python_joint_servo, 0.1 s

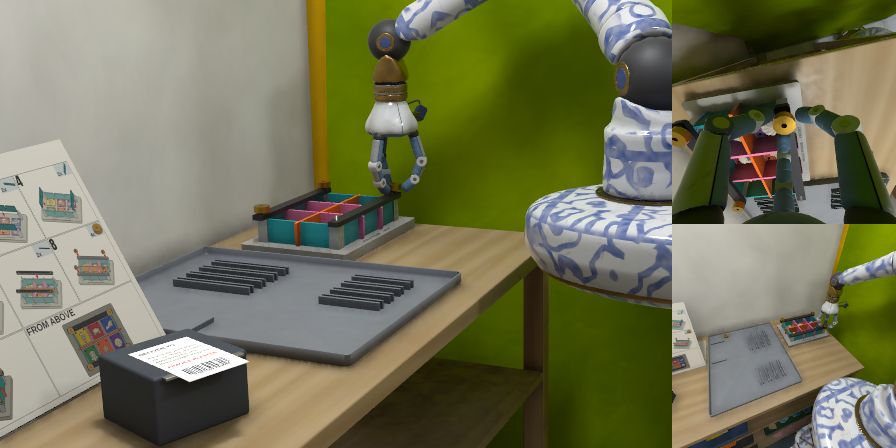R joints 52 53 51 91 -47 59 -125, 541 -175 884, 0 0 -100, -74 67 0, 30, tips 0 -23 146, 20 12 146, -20 11 147. Torso joints 537. Base. Camera -255 1605 1286, 44 -87 -24, -89 -45 -4
arm.servo_j([0.910, 0.932, 0.885, 1.589, -0.817, 1.028, -2.187])
arm.gripper.move(0.030)
arm.move_thumb(0.000, -0.023, 0.146)
arm.move_index(0.020, 0.012, 0.146)
arm.move_middle(-0.020, 0.011, 0.147)
torso.move(0.537)
base.move(0.000, 0.000, 0.000)

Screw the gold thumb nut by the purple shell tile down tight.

arm.gripper.move(0.022)
arm.move_thumb(0.000, -0.019, 0.146)
arm.move_index(0.016, 0.010, 0.146)
arm.move_middle(-0.015, 0.009, 0.147)
